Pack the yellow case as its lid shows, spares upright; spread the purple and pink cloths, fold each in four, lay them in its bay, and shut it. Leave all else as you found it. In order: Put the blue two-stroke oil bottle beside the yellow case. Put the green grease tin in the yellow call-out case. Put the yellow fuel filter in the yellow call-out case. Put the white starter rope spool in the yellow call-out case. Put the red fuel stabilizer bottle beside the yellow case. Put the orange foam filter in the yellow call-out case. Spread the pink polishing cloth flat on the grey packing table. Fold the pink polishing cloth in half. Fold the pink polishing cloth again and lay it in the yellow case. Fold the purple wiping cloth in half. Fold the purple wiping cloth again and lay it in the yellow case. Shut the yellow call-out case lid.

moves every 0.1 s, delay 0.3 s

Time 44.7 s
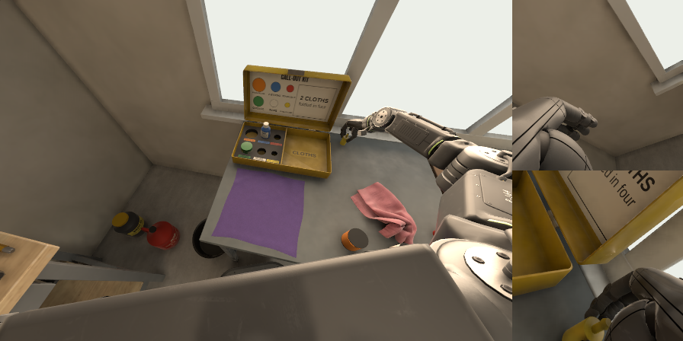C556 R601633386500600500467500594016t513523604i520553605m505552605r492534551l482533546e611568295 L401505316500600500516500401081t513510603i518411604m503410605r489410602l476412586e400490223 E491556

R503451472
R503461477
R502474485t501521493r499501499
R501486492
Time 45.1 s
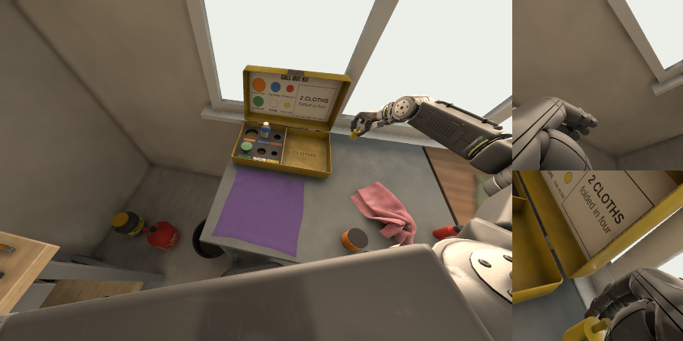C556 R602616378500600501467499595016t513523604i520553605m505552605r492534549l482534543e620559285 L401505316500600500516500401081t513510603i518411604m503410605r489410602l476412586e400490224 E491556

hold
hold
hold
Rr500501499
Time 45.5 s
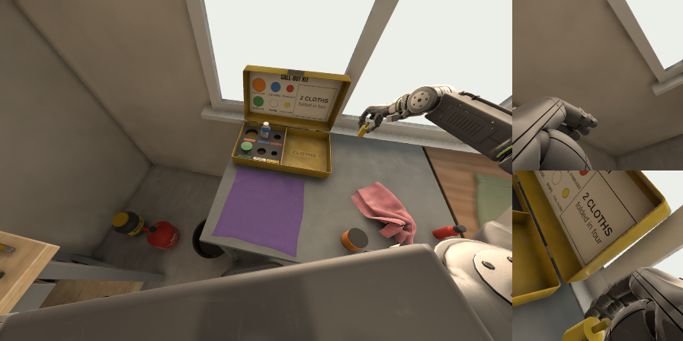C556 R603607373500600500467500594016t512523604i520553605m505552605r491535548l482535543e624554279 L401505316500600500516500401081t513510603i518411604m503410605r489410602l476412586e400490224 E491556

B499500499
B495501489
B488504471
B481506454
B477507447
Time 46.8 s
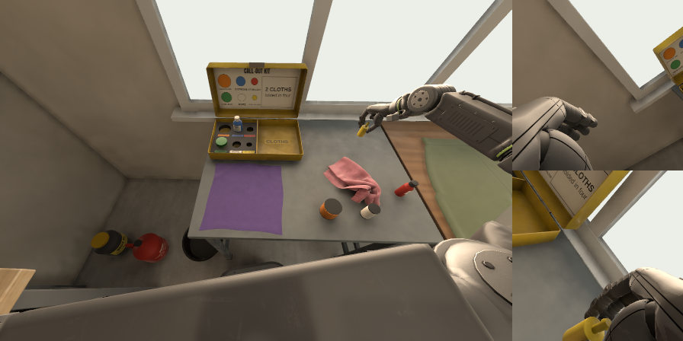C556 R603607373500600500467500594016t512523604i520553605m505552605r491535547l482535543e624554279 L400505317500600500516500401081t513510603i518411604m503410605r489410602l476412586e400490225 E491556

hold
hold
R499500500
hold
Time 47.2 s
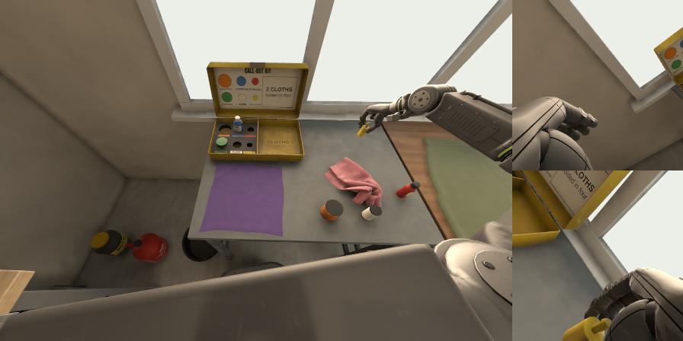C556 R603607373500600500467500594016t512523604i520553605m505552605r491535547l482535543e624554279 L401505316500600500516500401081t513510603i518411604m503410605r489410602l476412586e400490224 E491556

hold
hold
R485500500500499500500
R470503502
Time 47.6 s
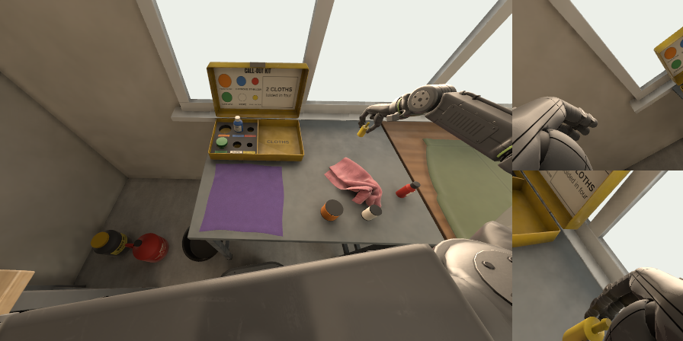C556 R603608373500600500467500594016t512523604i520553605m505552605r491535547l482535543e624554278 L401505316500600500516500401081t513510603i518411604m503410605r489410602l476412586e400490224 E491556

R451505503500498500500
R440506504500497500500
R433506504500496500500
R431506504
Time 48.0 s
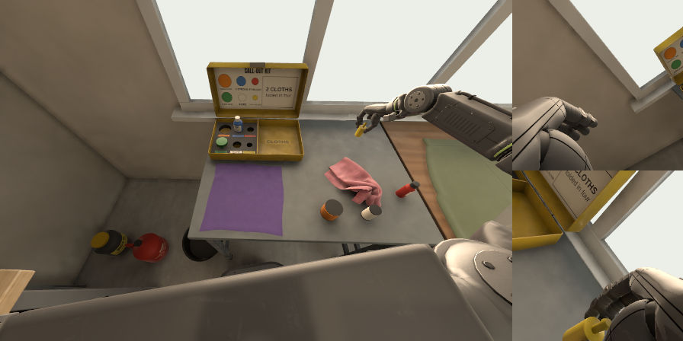C556 R599608373500600500467500594016t512523604i520553605m505552605r491535547l482535543e623555280 L401505316500600500516500401081t513510603i518411604m503410605r489410602l476412586e400490224 E491556

R431506504501497500500
R431507504501497500500e477511530
R432507504501496501500e474511531
R432507504500496501500e471510532
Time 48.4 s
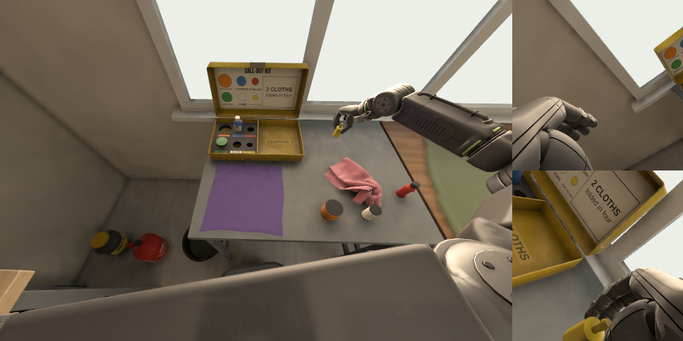C556 R578610375500600500463500593016t512523604i520553605m505552605r491535547l482535543e619558286 L401505316500600500516500401081t513510603i518411604m503410605r489410602l476412586e400490224 E491556

R432507504
R431507504500497500500
R432506504501497500500
R432506504501496500500
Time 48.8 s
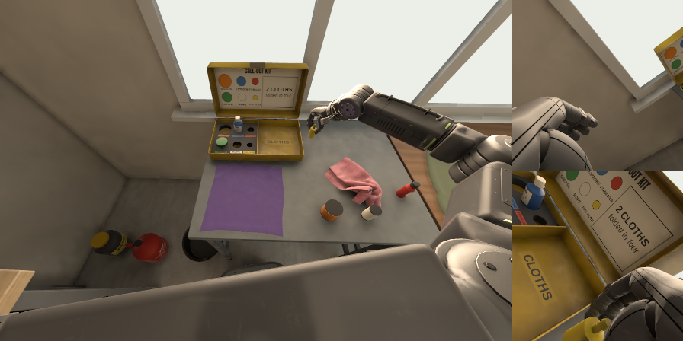C556 R554613376500600500460500591016t512523604i520553605m505552605r491535547l482535543e611562296 L401505316500600500516500401081t513510603i518411604m503410605r489410602l476412586e400490224 E491556

R432507504
R433508504500497500500e451508526
R436509504500497500500
R439511504501497500500
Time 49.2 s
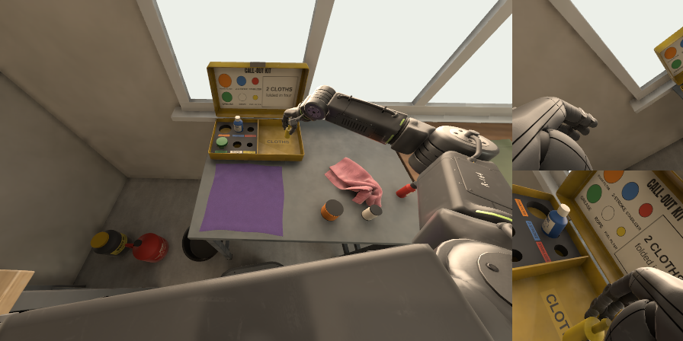C556 R531616378500600500456500590016t512523604i520553605m505552605r491535547l482535543e598566307 L401505316500600500516500401081t513510603i518411604m503410605r489410602l476412586e400490224 E491556

R445515503501497500500
R452520502
R467523501500498501500
R481523500
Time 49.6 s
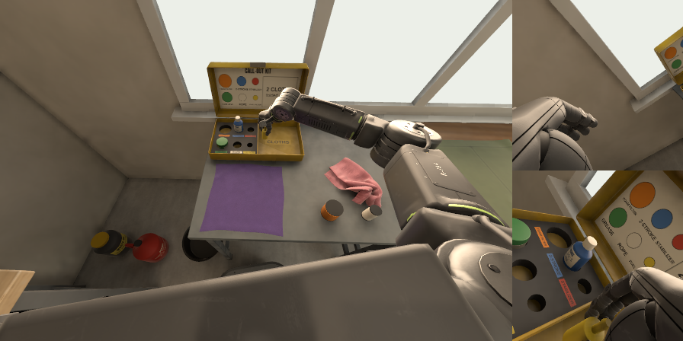C556 R509619379500600500453500588016t512523604i520553605m505552605r491535547l482535543e581569315 L401505316500600500516500401081t513510603i518411604m503410605r489410602l476412586e400490223 E491556

R494516500
hold
R501501499501500500500
hold
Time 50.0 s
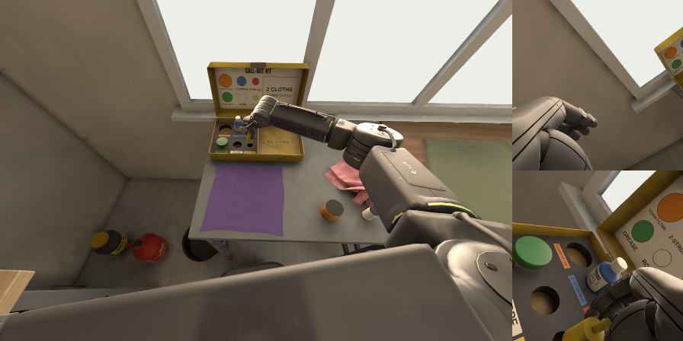C556 R495628380500600500451500587016t512523604i520553605m505552605r491535547l482535543e568574317 L401505316500600500516500401081t513510603i518411604m503410605r489410602l476412586e401490223 E491556

hold
hold
hold
hold
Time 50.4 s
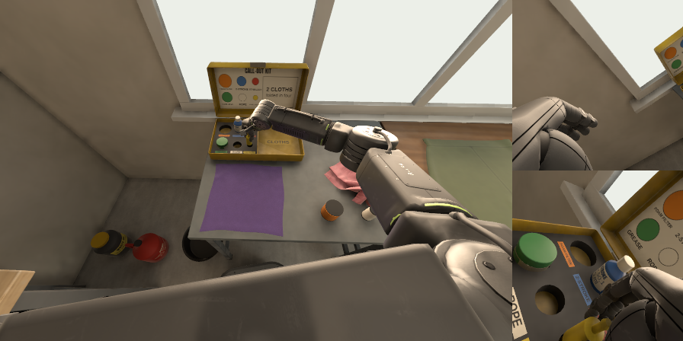C556 R494629380500600500451500587016t512523604i520553605m505552605r491535547l482535543e568575317 L401505316500600500516500401081t513510603i518411604m503410605r489410602l476412586e400490223 E491556

R502500499
hold
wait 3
R502501500
R503503500501500501500
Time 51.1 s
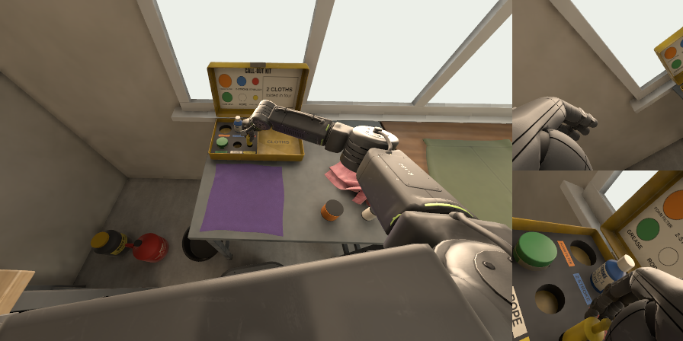C556 R495629380500600500451500587016t512523604i520553605m505552605r491535547l482535543e568575317 L401505316500600500516500401081t513510603i518411604m503410605r489410602l476412586e400490223 E491556

R503505500
R502506499
R502507499
R501507499
R501506499
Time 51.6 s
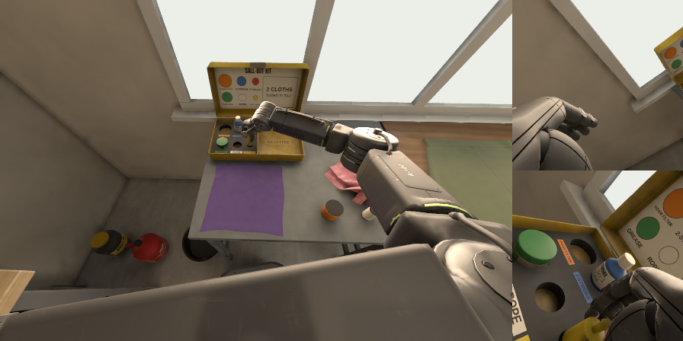C556 R495630380499600501451499587016t512523604i520553605m505552605r491535547l482535543e568575316 L401505316500600500516500401081t513510603i518411604m503410605r489410602l476412586e400490223 E491556

R501506499
R501506499
R501506499
R500506499
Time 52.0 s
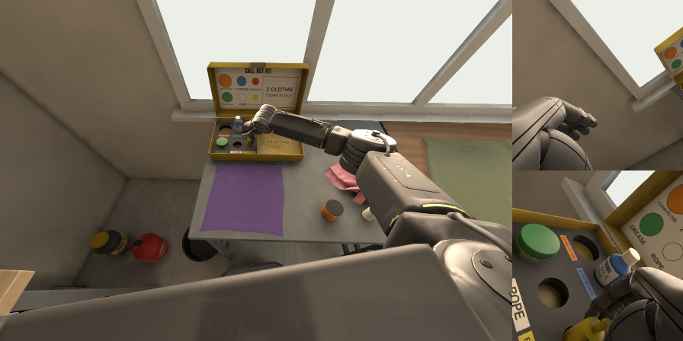C556 R495633380499600501451499587016t512523604i520553605m505552605r491535547l482535543e568577316 L401505316500600500516500401081t513510603i518411604m503410605r489410602l476412586e400490223 E491556

R500506499
R501505499
hold
hold
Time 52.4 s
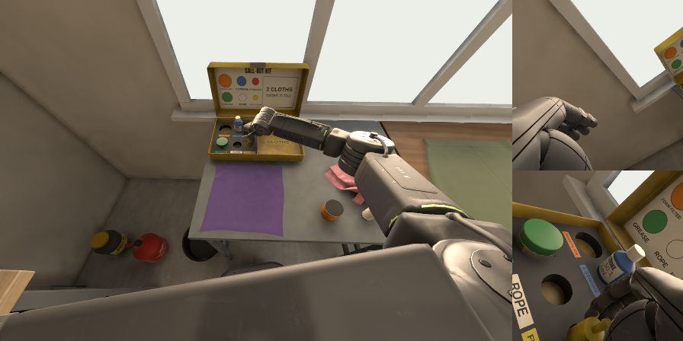C556 R495635380499600501451499587016t512523604i520553605m505552605r491535547l482535543e567578316 L401505316500600500516500401081t513510603i518411604m503410605r489410602l476412586e400490223 E491556

R501499499
hold
hold
R501498499t502513497i499493498m500493498
R501497499t500502500i500499500m500499500
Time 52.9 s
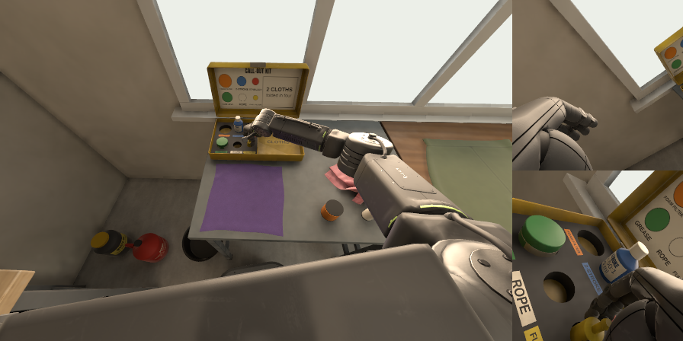C556 R495636380499600501451499587016t512523604i520553605m505552605r491535547l482535543e567578315 L401505316500600500516500401081t513510603i518411604m503410605r489410602l476412586e400490223 E491556

Rt500499500i500501500m500501500
Rt500499500i500502500m500502500
Rt500499500i500502500m500502500
Rt500498500i500502500m500502500
Rt500494500i500507500m500508500r500500501l500500501
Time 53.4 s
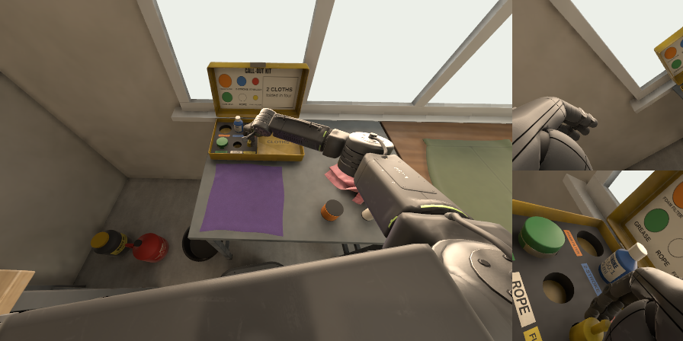C556 R495636380499600501451499587020t512521605i520554605m505553605r491535547l482535543e567578315 L401505316500600500516500401081t513510603i518411604m503410605r489410602l476412586e400490223 E491556

Ri500508500m500509500r500499503l500499503
Rr500498504l501498504
Rr500499505l501499504
Rl500500503
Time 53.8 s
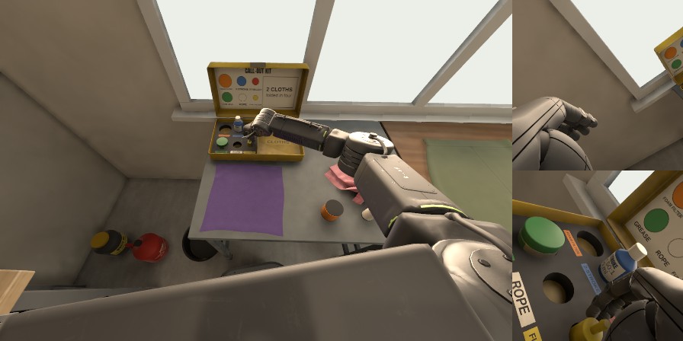C556 R495636380499600501451499587029t512517605i520559605m506559606r491535548l482535543e567578315 L401505316500600500516500401081t513510603i518411604m503410605r489410602l476412586e400490223 E491556

R501492499t500497500i500504500m500504500r500500503l500500503e501493503
R501479499t500491500i500509500m500509500
R506465495500499500500t500486500i500514500m500514500r500500502
R513455490500496500500
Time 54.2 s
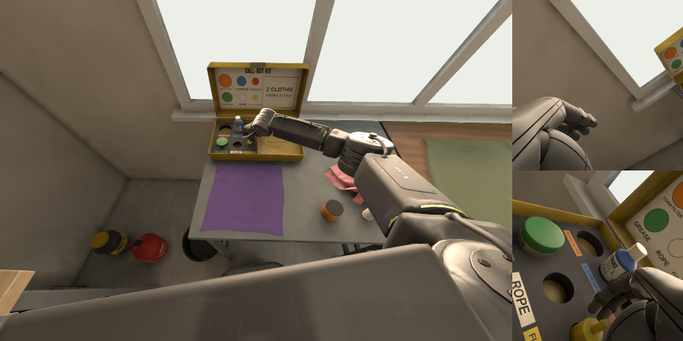C556 R495636380499600501451499587036t512515605i520564605m506564606r491534553l482533548e567578315 L401505316500600500516500401081t513510603i518411604m503410605r489410602l476412586e400490223 E491556

R524455482500492500500
R535461474499488500500
R544472467499486500500
R550482462499484500500
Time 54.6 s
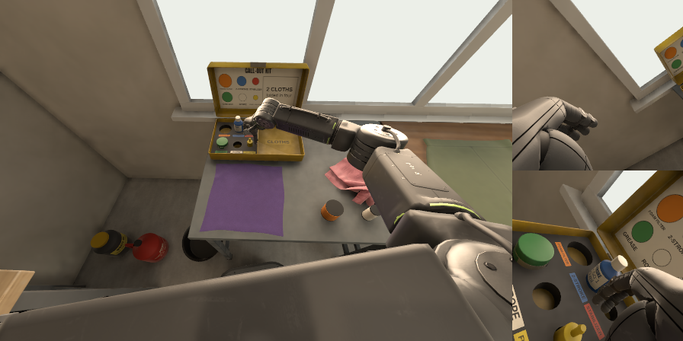C556 R498624379499600502449498586063t512501605i520577605m506577606r492534555l482533550e572573316 L401505316500600500516500401081t513510603i518411604m503410605r489410602l476412586e401490223 E491556

R553491459499483500500e558488470
R554496458499482500500e557486465
R555498458499481500500
R556499457499481500500
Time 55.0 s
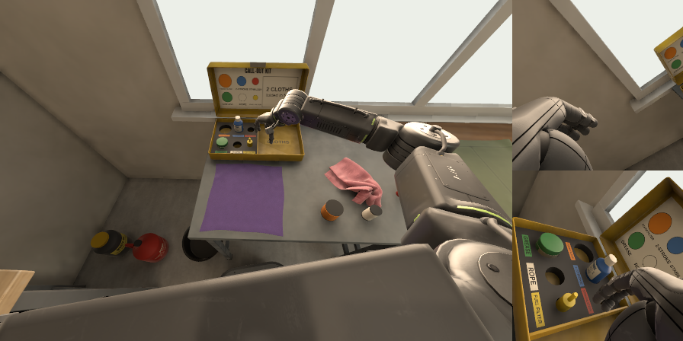C556 R512615368499600501435498576066t512500605i520578605m506578606r492534555l482533550e589568312 L401505316500600500516500401081t513510603i518411604m503410605r489410602l476412586e400490224 E491556

R556500457499481500500
R555500457499481499500
R555500458499482499500
R555500458499482499500
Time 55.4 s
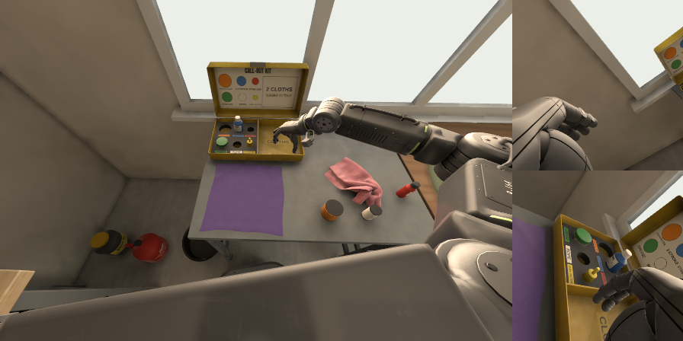C556 R531614354499600501420498561066t512500605i520578605m506578606r492534555l482533550e608563299 L401505316500600500516500401081t513510603i518411604m503410605r489410602l476412586e400490224 E491556

R555500458499482500500
R555500458499481500500
R555500458499481500500
R555500457499481500500
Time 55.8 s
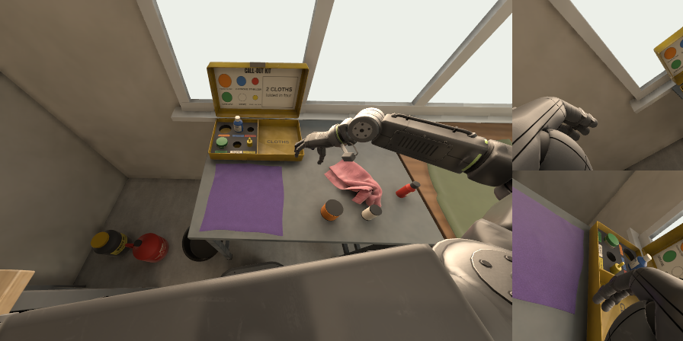C556 R549614340500600501409499542066t512500605i520578605m506578606r492534555l482533550e622558283 L401505316500600500516500401081t513510603i518411604m503410605r489410602l476412586e400490224 E491556

R555500457499481500500
R555500458499482500500
R554500459500482500500
R553501460500482500500
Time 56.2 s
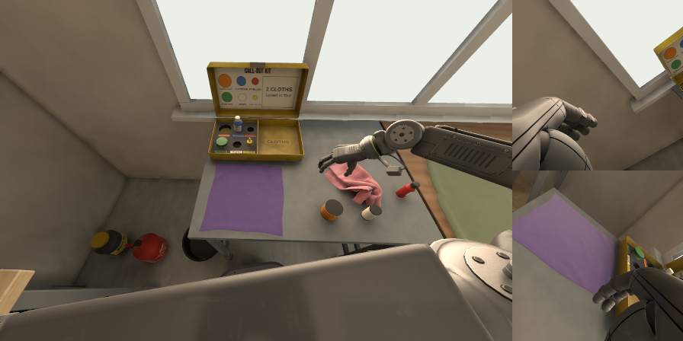C556 R568614326500600500402499521066t512500605i520578605m506578606r492534555l482533550e629550266 L401505316500600500516500401081t513510603i518411604m503410605r489410602l476412586e400490224 E491556

R551502461499483499500e501488471
R548504463499484499500
R540507469499487500500
R529511477500490500500
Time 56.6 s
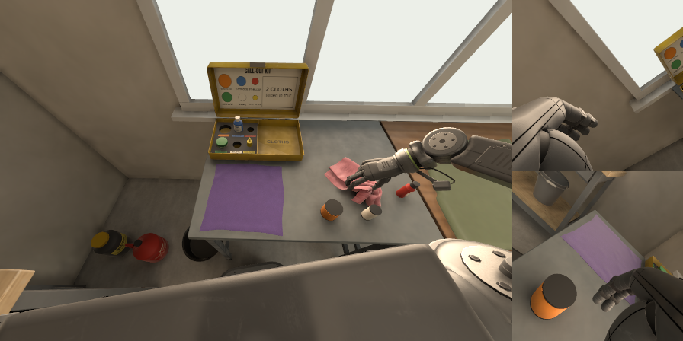C556 R587614313499600501400499500066t512500605i520578605m506578606r492534555l482533550e631542253 L400505316500600500516500401081t513510603i518411604m503410605r489410602l476412586e400490224 E491556

R518511485499494500500
hold
hold
R500500499500499499500
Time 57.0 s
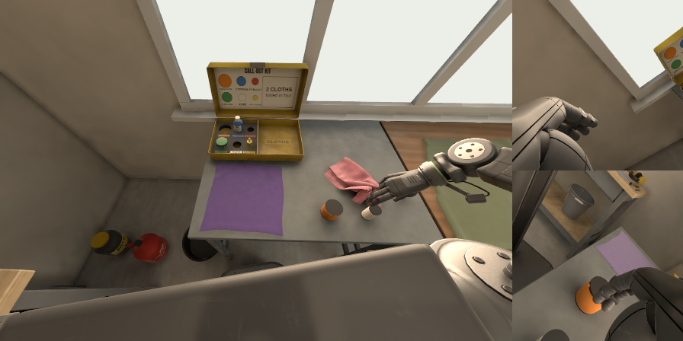C556 R599617304499600500401499486066t512500605i520578605m506578606r492534555l482533550e631540245 L400505317500600500516500401081t513510603i518411604m503410605r489410602l476412586e400490225 E491556

R500500499
hold
R500501499t500502500i500497500m500498500
R498507499t500504500i500495500m500495500
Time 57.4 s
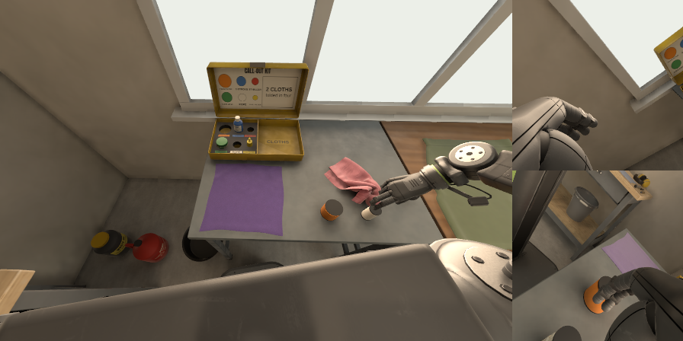C556 R601618302500600500401500484066t512500605i520578605m506578606r492534555l482533550e631540245 L400505317500600500516500401081t513510603i518411604m503410605r489410602l476412586e400490224 E491556

R497514500i500495500
R496522500t500504500i500495500m500495500
R497526501t500504500i500495500m500495500
R498527500t500504500i500495500m500495500
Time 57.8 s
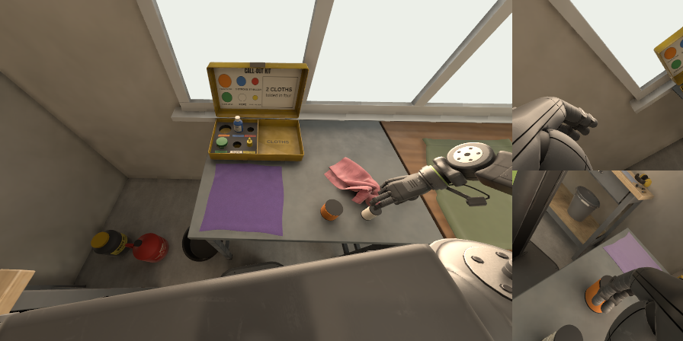C556 R601620302500600500401500484060t512503605i520574605m506575606r492534555l482533550e631540246 L400505317500600500516500401081t513510603i518411604m503410605r489410602l476412586e400490224 E491556

R498525499501500499500t500504500i500495500m500495500
R499520499t500504500i500495500m500494500
R499515499t500504500i500495500m500494500
R500509499t500504500i500495500m500494500
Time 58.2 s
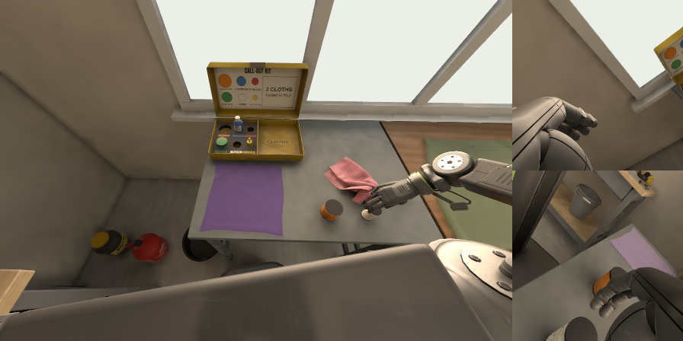C556 R600629303500600499401500484049t512507605i520568605m506569606r492534555l482533550e631543250 L400505317500600500516500401081t513510603i518411604m503410605r489410602l476412586e400490224 E491556

R500504499t500504500i500495500m500494500
Rt500504500i500495500m500494500
Rt500505500i500495500m500494500
Rt500502500i500495500m500494500
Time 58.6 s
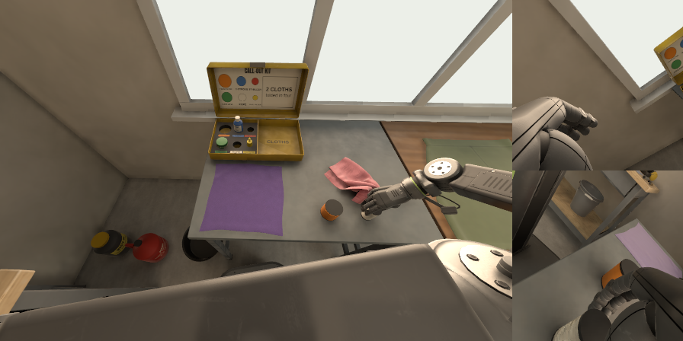C556 R600634303501600500401501484037t512512605i520562605m505562606r492534555l482533550e631544253 L400505316500600500516500401081t513510603i518411604m503410605r489410602l476412586e400490224 E491556

Rt500505500i500498500m500497499
Rt501514497i499495498m500495497r500500498l500500499
Rt502523494i499492497m499491495l501500498
Rt502524494i499490497m499490496r500500497
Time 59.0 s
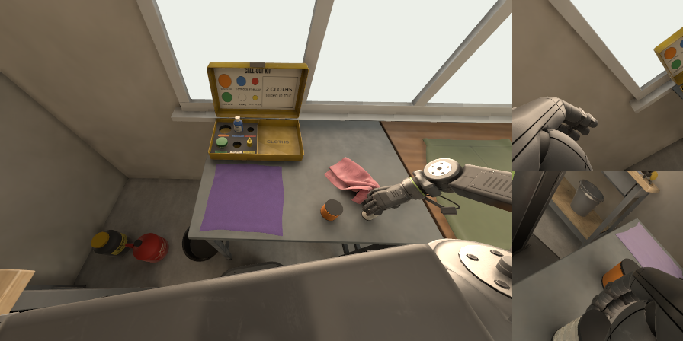C556 R600634303501600500401501484031t512513605i520557606m506556606r492534555l482533550e631545253 L401505316500600500516500401081t513510603i518411604m503410605r489410602l476412586e400490224 E491556

Rt502524494i499488497m499488496l501500498
Rr500500498l501500498
Ri498488497r500500498l500500498
Rr500500498l500500498
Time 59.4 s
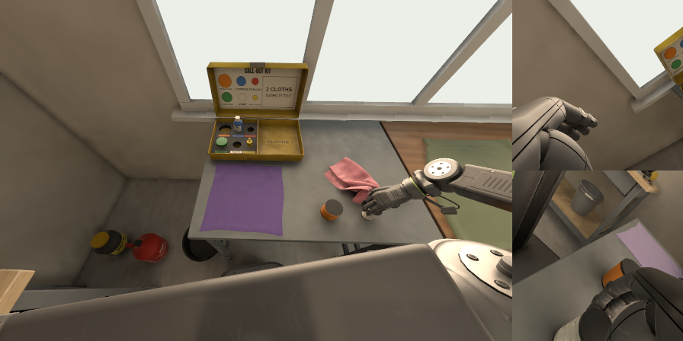C556 R600634303501600500401501484029t513516604i520558605m505557605r492534553l482533548e631545253 L400505317500600500516500401081t513510603i518411604m503410605r489410602l476412586e400490224 E491556

R499499499
R498499499r500500498l500501498
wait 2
Rt501524494r500501499l500501499
hold
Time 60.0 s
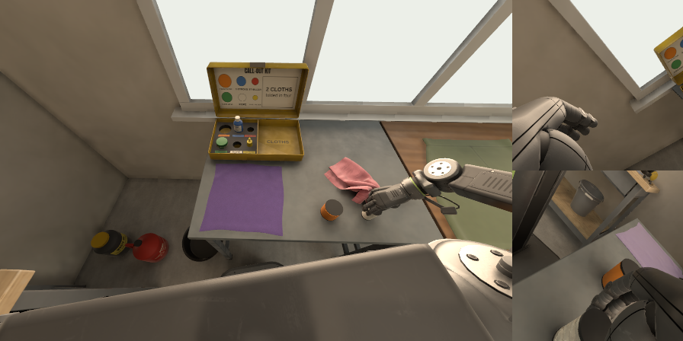C556 R600634303501600500401501484029t513515605i520557605m505556605r492534550l482533545e631545253 L400505317500600500516500401081t513510603i518411604m503410605r489410602l476412586e400490224 E491556

hold
R499486499
R498473500r500501499
R492459504500502500500
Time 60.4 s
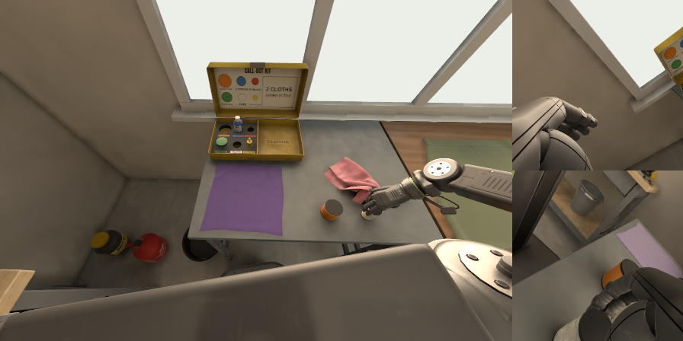C556 R599634303501600500401501484029t512515605i520557605m505556605r492534548l482535543e631545253 L400505316500600500516500401081t513510603i518411604m503410605r489410602l476412586e400490224 E491556

R484455510500504500500
R472458518500507501500
R462466525500510501500
R454477530500512501500
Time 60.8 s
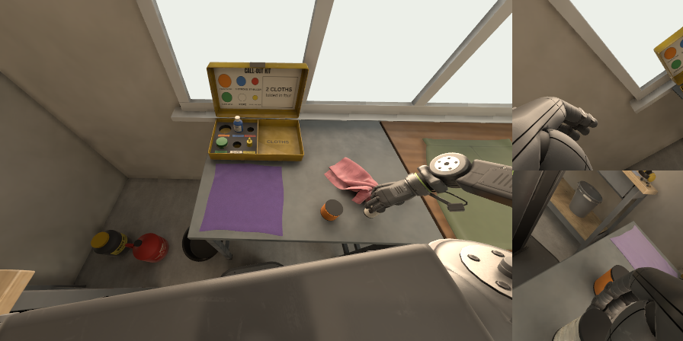C556 R599627303501600500401501484029t512515605i520557605m505556605r492535547l482535543e631542249 L401505316500600500516500401081t513510603i518411604m503410605r489410602l476412586e400490224 E491556

R449486533500513500500
R446492534500513500500
R445496535500514501500
R444498536501514501500
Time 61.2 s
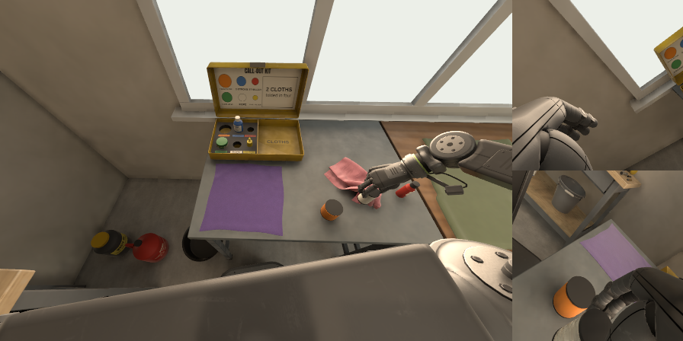C556 R587615311501600500400501495029t512515605i520557605m505556605r492535547l482535543e631542251 L400505317500600500516500401081t513510603i518411604m503410605r489410602l476412586e400490224 E491556

R444499536501514501500
R444499537501514501500
R444499537501515501500
R444499537501515501500e476520549
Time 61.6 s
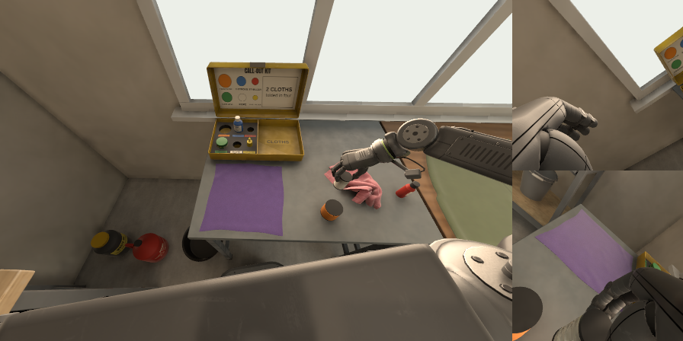C556 R569613323501600499401501511029t512515605i520557605m505556605r492535547l482535543e629549264 L401505316500600500516500401081t513510603i518411604m503410605r489410602l476412586e400490224 E491556

R444499536501514500500e472516550
R444499536501514500500
R444500537501514500500
R444500537501515500500
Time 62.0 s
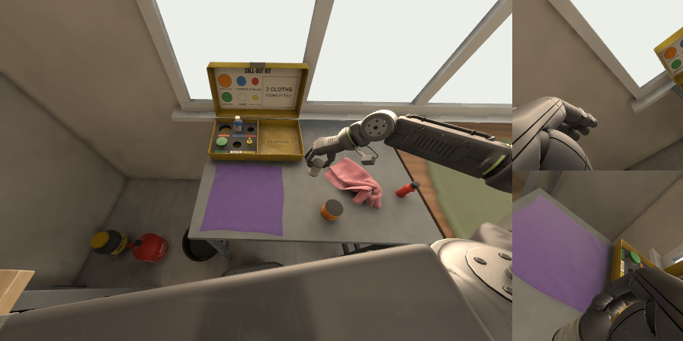C556 R550613336500600499404500527029t512515605i520557605m505556605r492535547l482535543e623557279 L401505316500600500516500401081t513510603i518411604m503410605r489410602l476412586e400490224 E491556

R444499537501514500500
R445499536501514500500
R445499536502514500500
R445500536502514500500e447505536
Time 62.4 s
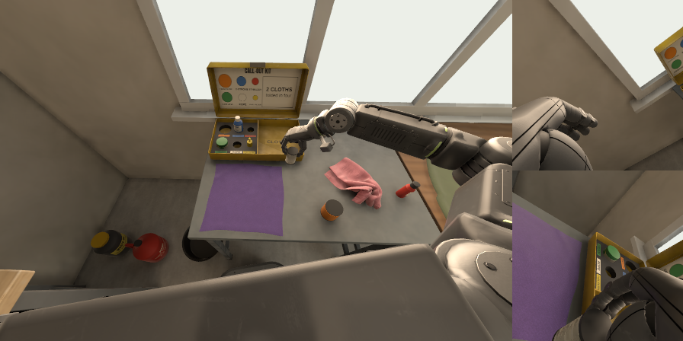C556 R531613348500600499410501543029t512515605i520557605m505556605r492535547l482535543e611562296 L401505316500600500516500401081t513510603i518411604m503410605r489410602l476412586e400490224 E491556

R445501536502514500500
R445501536501514500500
R447503535501514500500
R450506533501513500500
